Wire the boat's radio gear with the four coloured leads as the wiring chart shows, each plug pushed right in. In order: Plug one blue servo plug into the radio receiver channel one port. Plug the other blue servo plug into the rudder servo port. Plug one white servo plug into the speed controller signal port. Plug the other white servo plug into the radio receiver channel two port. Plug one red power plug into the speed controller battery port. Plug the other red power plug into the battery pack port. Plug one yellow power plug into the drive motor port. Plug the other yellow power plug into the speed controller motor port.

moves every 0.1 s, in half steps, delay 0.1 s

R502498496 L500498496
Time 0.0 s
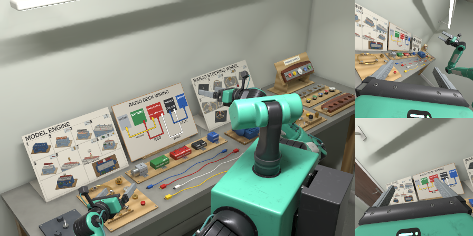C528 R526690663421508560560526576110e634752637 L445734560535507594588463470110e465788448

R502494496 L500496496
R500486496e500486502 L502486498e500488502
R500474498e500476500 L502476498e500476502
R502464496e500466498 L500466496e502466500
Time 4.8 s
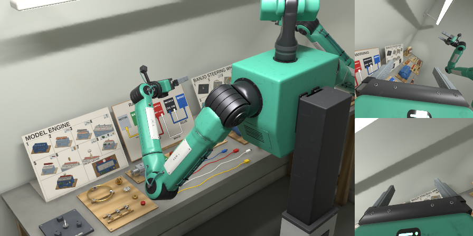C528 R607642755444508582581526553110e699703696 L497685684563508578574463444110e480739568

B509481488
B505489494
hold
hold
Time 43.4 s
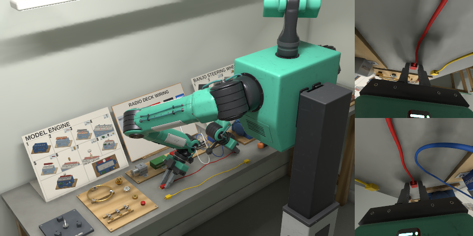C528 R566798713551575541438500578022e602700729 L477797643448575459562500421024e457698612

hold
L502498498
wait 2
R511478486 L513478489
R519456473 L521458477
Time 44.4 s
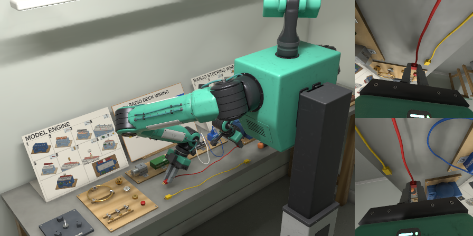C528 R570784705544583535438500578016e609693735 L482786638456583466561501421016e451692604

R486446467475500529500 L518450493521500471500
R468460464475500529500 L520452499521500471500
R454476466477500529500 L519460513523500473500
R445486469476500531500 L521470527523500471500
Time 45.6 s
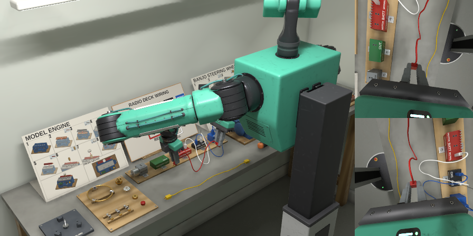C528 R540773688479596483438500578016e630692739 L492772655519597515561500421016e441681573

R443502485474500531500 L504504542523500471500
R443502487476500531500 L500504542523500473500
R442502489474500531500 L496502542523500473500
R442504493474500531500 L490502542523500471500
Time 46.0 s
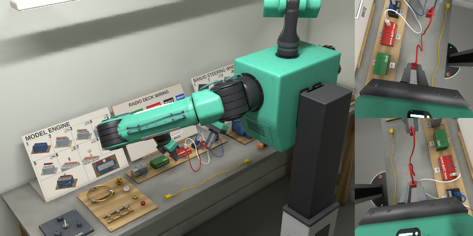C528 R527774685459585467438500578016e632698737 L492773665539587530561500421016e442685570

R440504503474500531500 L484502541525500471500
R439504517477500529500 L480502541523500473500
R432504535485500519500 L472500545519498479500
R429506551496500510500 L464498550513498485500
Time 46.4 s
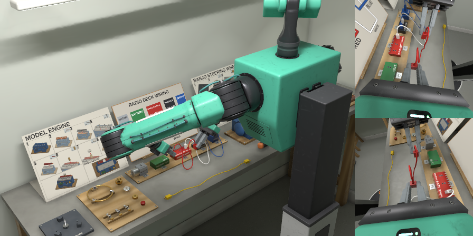C528 R513775688443567453437501578016e632706733 L488774674556571543562500421016e445693568

R437506557 L459498554506500492500e510524543
R449506558 L459500552e506512552
R459504552500502500500 L466500546e506510548
R468504543 L474502537e508512542
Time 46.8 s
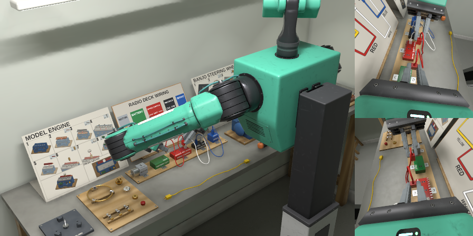C528 R500776701441565452437500578016e622711729 L479775686559566546562500421016e448698575

R481512527 L483510523e508512534
R489520514 L491518512
R498520506 L498518504
R500510502 L500512500
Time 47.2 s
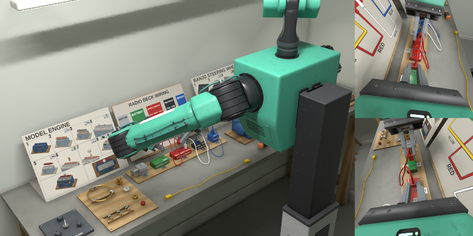C528 R495780706441565453438500578016e617712726 L475778691559566546562500421016e449701582

R502504500
R502500498
hold
hold
hold
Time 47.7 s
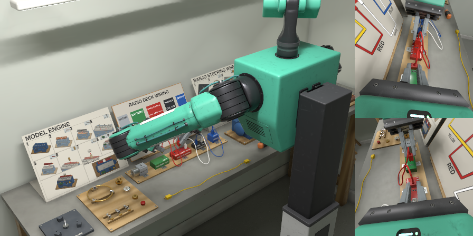C528 R495781706441565453438500578016e616713726 L475779691559566547562500422016e450702582

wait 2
R508508498 L506508494502500498500
R514516499500500502500 L507516488
R512518499 L506518490
R506516500 L504516496
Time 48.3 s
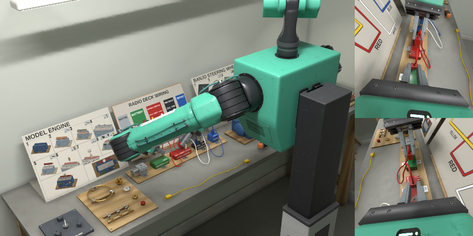C528 R496783706440565453438500578016e617715725 L476781690559565547562500421016e451703581

R502514500 L504514498
R502512500 L502512500
R502510498 L502510500
R504510498 L504510498
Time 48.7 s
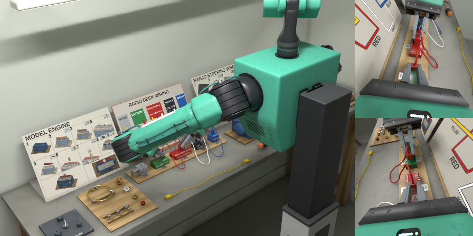C528 R497787706440565453438500578016e616716723 L476784690559565547562500422016e452705582

R504510498
hold
hold
hold
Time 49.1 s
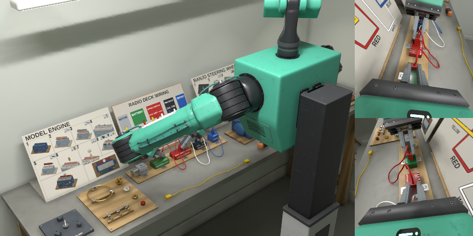C528 R497787706440564453438500578016e616717723 L476785690559565548562501422016e452706582

hold
R502510500 L504512498
R502518500 L504518498
R502522500 L504522498
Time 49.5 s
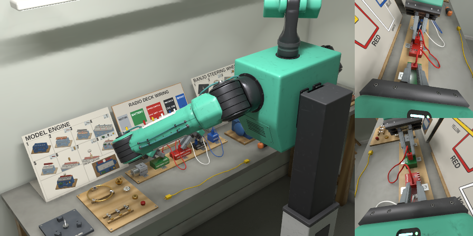C528 R497788706440564452438500578016e616717723 L476785690559565548562501422016e452706582

R502528500 L504528498
R502532500 L504534498
R502530500 L504530498
R502532500 L504532498
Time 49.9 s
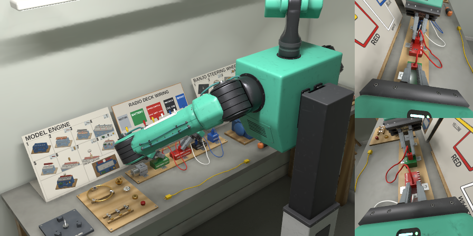C528 R497789706439563452438499578016e615719721 L476787690560564548562501422016e453708583

hold
hold
R502516500 L504516498
R502502500 L504502498
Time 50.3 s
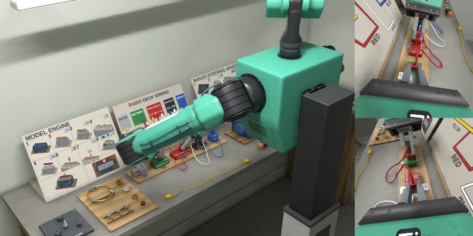C528 R497789706439563452438499578016e615719721 L476787690560564548562501422016e454708583

R502498500 L504498498
L504496498
hold
hold
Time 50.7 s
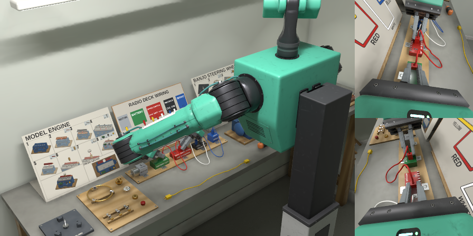C528 R497789706440564452438500578016e616718722 L476787690559565547562500422016e453707582

R502496500502500500512 L504496498500500500512
hold
hold
hold
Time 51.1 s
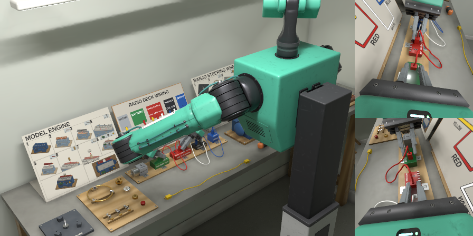C528 R497789706440565453438500578016e616718722 L476786690559565547562500422028e452706582

hold
hold
R504500498
hold
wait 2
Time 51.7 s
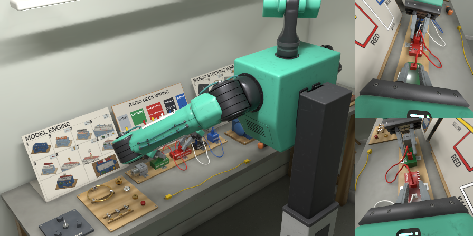C528 R497789706440565453438500578028e616717723 L476786690559565547562500422028e452706582

R514482507 L492484490
R525464511 L485466481
R530448501 L493448478
R531444479e533468530 L511444475
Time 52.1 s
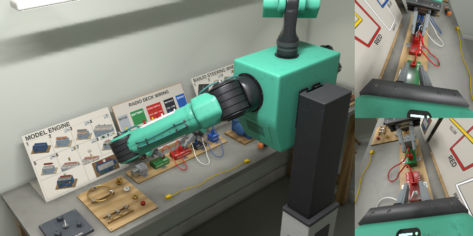C528 R499785708440565453438500578028e619715725 L474783688559565547562500422028e451704579

R544456456e541472526 L530456455
R559478437500500498500e547480520 L547476438500500502500
R563490437507500488500 L549488434494500508500
R557492449515500479500 L543490442487502517500e481452477
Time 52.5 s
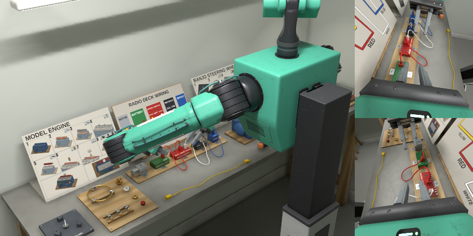C528 R510777697441566454438500578028e629709731 L481774676558567547562501422028e447698569

R552494462519500473500 L530494451483502525500
R553496473520500469500 L522496457479500527500
R557494479522500467500 L518496457477500529500
R559494485524500467500 L514494455479502529500
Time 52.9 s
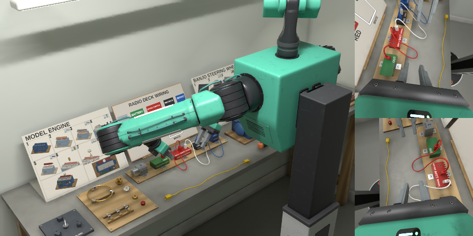C528 R521775690457583464438502579028e629698737 L486773666545582537562502421028e443686565

R561496491524500467500 L510496452478502531500
R560496495524502469496 L506498452476500531496
R560496501524502469500 L502498454477500529500
R560496505524500467500 L498498456477500529500
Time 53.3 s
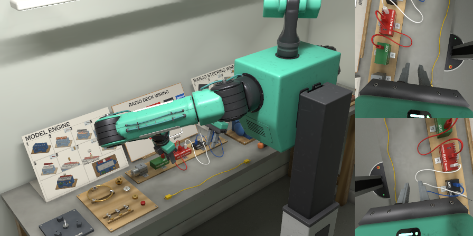C528 R532774688475594478439502580025e625692739 L488773657527593524561503421024e441680567

R558496505524500467500 L496500456477500529500e497490526
R560498505524500467500 L494500454476500531500e497490530
R560498505524500467500 L494498454479502529500
R560496507524502467500 L492498456479502529500
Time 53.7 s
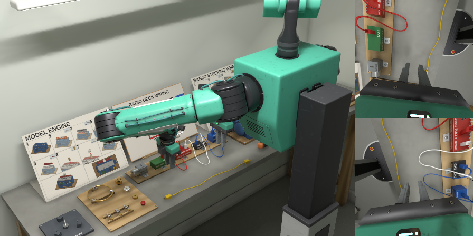C528 R546774689501600497441503580024e619687740 L486773646503600506560504420024e441678571

R560496505524502469500 L494502456477500529500
R560496505524500469500 L494504456475500529500
R558498505524500467500e455492488 L496506456475500529500
R558502505524502467500 L496510460477500529500
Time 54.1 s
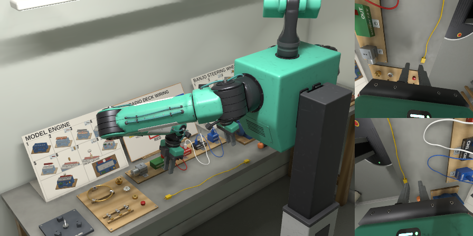C528 R559773691524596515442502581024e612685739 L484773636481598490558503419024e441679577

R556510501524502469500 L498520462477500529500
R552520498524500469500 L502526466477502529500
R544528496524500469500 L505526474479502527500
R534532494521500473500 L505526480481500523500
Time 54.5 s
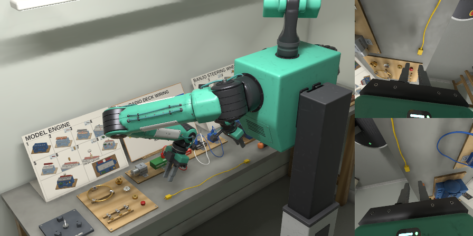C528 R570776691545584530443501582024e603686735 L483778628460588474557502418024e444684587

R524532493519500477500 L507526484483500521500
R516530493517500481500 L506524490485500517500
R512528493511502486500 L506520492489500512500
R510524492506500492500 L506518494494500508500
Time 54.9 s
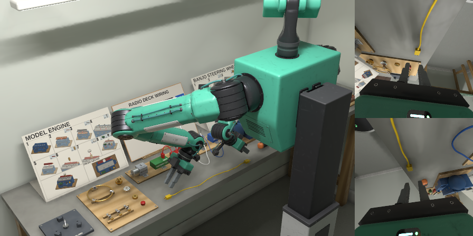C528 R574783690557571540443500582024e594694728 L483783626449579465557501418024e449691598

R508520494 L506516494
R506514496502500500500 L504512496500500502500
hold
hold
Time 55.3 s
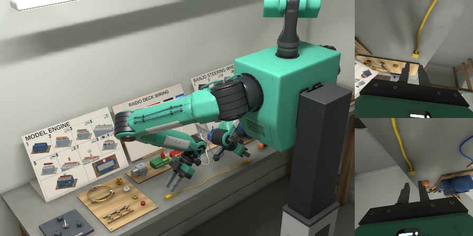C528 R576787688560568542443500582024e592698725 L484787625446576463557500418024e451694600

hold
R500516498 L502516498
R500534496498500500500 L502534498e509514512
R500538496 L502540498498498500500
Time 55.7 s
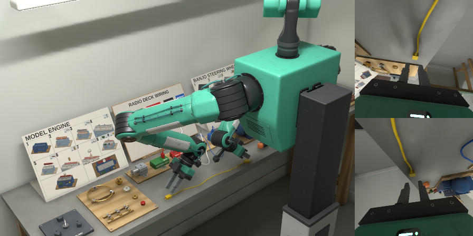C528 R575790688560568542443500582024e592699725 L484790625446576463557500418024e451695600

R500534498 L502534500
R502526500 L502526500500500500500
R502518500 L502516498
R502508498 L504508498
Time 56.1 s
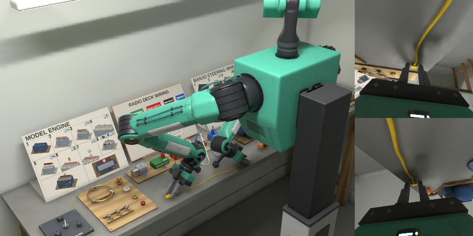C528 R575797688560568541443500582024e592703722 L484797625446575462557500418024e454699602

hold
hold
R502500498500500500476 L502502500500500500476
hold
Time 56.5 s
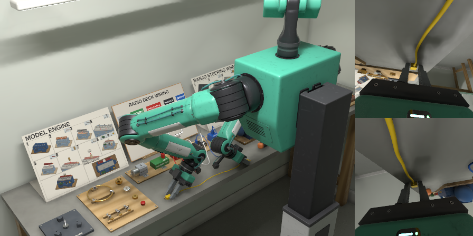C528 R575797688560568541443500582022e592704721 L484797625446575462557500418024e454699603

L500502502
hold
hold
hold
R498484498494500510500 L502492504508500492500
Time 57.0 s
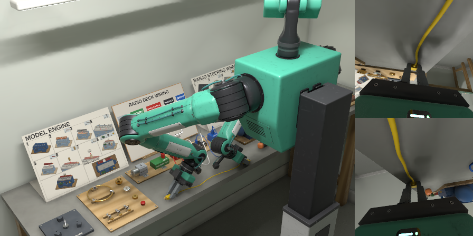C528 R575798688560568541443500582016e591704721 L484797624446575462557499418016e454700603

R494464496487500517500 L502480504515500487500
R492446494481500523500 L504466504517500481500
R488440489479500525500 L508460502519500477500
R479440487477500527500 L506456504521498475500
